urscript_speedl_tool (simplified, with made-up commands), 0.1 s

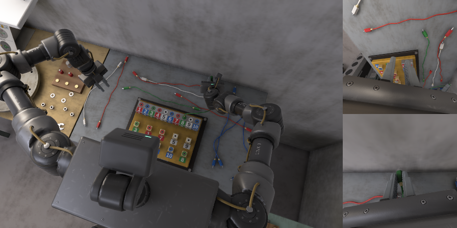R 162 1192 564, 8 63 77, 99 0 -11, 13. L -353 1041 465, 22 95 -21, 69 0 73, 21. Base. Camera 1238, -4 95 30, 100 4 0

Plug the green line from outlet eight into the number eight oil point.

right: speedl(in_tool([-0.016, -0.006, -0.125, -0.30, -0.48, 0.36]), a=5)
right: rq_move(255)
left: speedl(in_tool([0.000, 0.000, 0.000, 0.00, 0.00, 0.00]), a=5)
left: rq_move(206)
set_base([0.000, 0.000, 0.00])
